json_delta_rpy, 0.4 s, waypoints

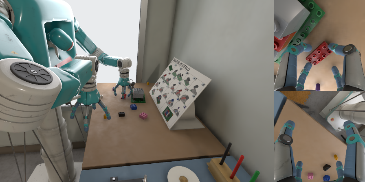R 272 -201 111, 0 1 -100, 0 100 1, 126, tips 0 -73 123, 72 0 123, 0 72 123, -72 0 123. L 398 194 18, 1 -1 -100, -10 -99 1, 57, tips 0 35 123, 31 0 123, 0 -35 123, -53 0 123. Base. Camera 410 -724 478, 7 90 -42, 100 -5 6

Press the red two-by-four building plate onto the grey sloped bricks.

{"right": {"position": {"x": 0.2, "y": 0.0, "z": -0.1}}, "left": {"position": {"x": -0.3, "y": -0.3, "z": -0.3}, "grip": 0.34, "thumb": {"thumb_x": 0.0, "thumb_y": -10.0, "thumb_z": 0.0}, "index": {"index_x": -0.1, "index_y": 0.0, "index_z": 0.2}, "middle": {"middle_x": 0.0, "middle_y": 5.0, "middle_z": 1.0}, "ring": {"ring_x": -0.2, "ring_y": 0.0, "ring_z": -0.1}}}
